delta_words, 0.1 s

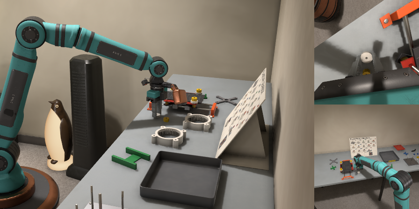R 9 668 1656, 0 100 0, 52 1 85, 31. Base. Camera 687, 1 35 94, 100 -2 0

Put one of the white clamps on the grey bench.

R right 0 tipaway 0 open 15 B500500500
